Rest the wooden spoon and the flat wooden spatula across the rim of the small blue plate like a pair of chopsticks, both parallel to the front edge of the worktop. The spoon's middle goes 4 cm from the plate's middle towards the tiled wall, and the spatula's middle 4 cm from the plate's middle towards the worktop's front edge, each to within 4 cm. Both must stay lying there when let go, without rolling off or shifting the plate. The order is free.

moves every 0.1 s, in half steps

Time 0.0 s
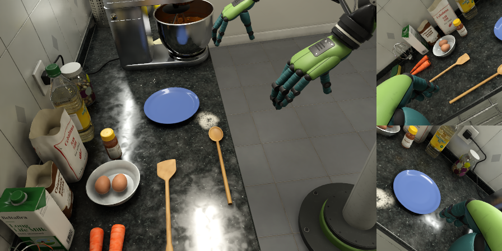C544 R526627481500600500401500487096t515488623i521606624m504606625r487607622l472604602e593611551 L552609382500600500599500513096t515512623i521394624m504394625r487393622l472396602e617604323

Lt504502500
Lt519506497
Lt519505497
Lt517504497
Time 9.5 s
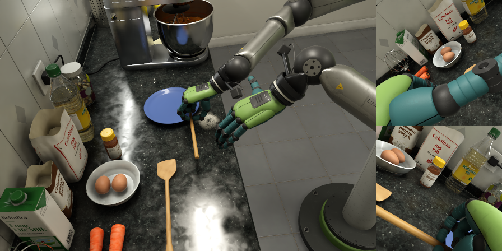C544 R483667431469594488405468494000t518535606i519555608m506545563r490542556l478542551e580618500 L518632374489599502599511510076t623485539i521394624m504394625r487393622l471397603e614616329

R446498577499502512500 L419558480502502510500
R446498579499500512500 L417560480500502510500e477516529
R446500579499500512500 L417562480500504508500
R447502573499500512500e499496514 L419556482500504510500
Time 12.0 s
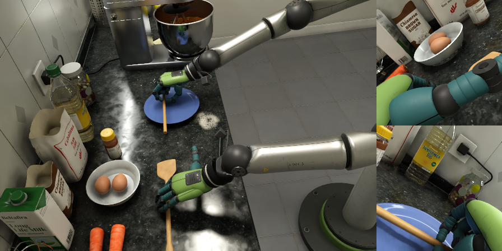C544 R460674464456589488411455495000t518535606i519555608m506545563r490542556l478542551e581620498 L478678365477597506597522507076t623485539i521394624m504394625r487393622l471397603e597626359

R500498500t499500500i500499500 L520498503
R506488500t500499500i500501500 L527500511500494500500
R510474504t500498500i500502500 L529500521500488500500
R510454506t500497500i500503499 L538502530500484500500e527520469
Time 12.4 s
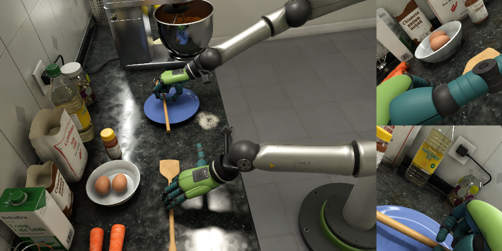C544 R461671465456589489411455495001t517534606i519556608m506545563r490542556l478542551e580620504 L483677367477597504597523512076t623485539i521394624m504394625r487393622l471397603e602630353

R512438499t500494502i499508500m500499503r500499502l500499502 L544500536500482500500
R528432491502494494500t500495500i499508500m500499507r500499504e495460560 L544500538500480500500
R545434484503490488500t500498500i499506500m500498507l501498505e497452564 L544500540500480500500
R561446477503488484500m500500506r500499506l500500504e501458560 L544500544500482500500
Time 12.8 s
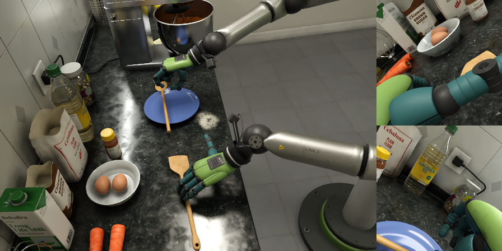C544 R467658463459591488409458492010t517528606i518564608m506543569r490541559l478540554e580612517 L493677375476597501594523525076t623485539i521394624m504394625r487393622l471397603e607635348

R567462473501486482500m500500505l500500503e502468548 L542500544500484500500
R555478477501488484500r500499505 L540502544500486500500
R537486484501490488500r500500502l501500502 L540502544500488498500
R520492491m500501501r500500502 L540502546500488498500
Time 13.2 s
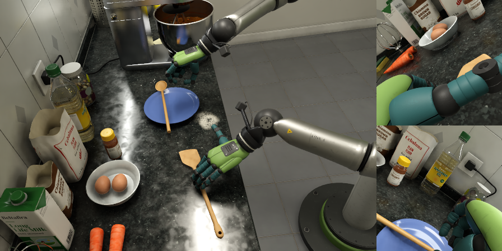C544 R479652458470594486407468484010t517529606i518565608m506543574r490540565l478540557e580607525 L502678384476597498591523536076t623485539i521394624m504394625r487393621l471397603e610640349

L538500546500490500500
R500502500l500499501 L538500544500492500500
L538500542500492500500
L532502537e500506508
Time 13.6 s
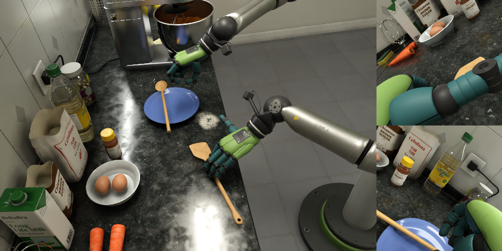C544 R480651458471595486406469483011t517529606i518565608m506544574r490540566l478539559e580607525 L511677393476597496588523542076t623485539i521394624m504394625r487393621l471397603e611644352

L523502529500498498500
L511500513
hold
L500500500
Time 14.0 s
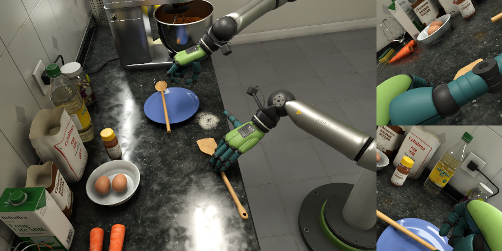C544 R480651458471595486406469483011t517529606i518565608m506544574r490540566l478539559e580607525 L514678397477597496587523543076t623485539i521394624m504394625r487393621l471397603e611644352

hold
Rt500497500i500503500 L500496500
Ri499503500 L498484498
R502500496i499503500 L496466496
R507502482500498498500 L499444486
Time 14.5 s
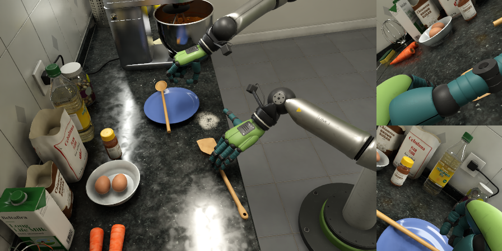C544 R480651457471595486406469483015t517526606i517568608m506544574r490540566l478539559e580607525 L514674397477597496587523543076t623485539i521394624m504394625r487393622l471397603e611643352

R512504463498498496500 L507428472
R519506443496496496500 L516424449500502500500
R525508429496494494500 L523426431500504498500e521464437
R526508423496494494500 L528440415500508496500e534462426
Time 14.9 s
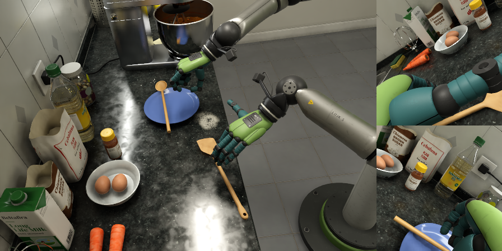C544 R484653446475595483406472481015t518526606i517569608m506544574r490540566l478539559e579608519 L517658387477597496588523541076t623485539i521394624m504394625r487393622l471397603e613637343

R526508425496494494500 L529452406500512494500e544464424
R526510425496494494500 L531458402500512494500e553466427
R526510425496494494500 L529460400498512494500e555464431
R528510423496494494500 L529460398498514494500e557460435
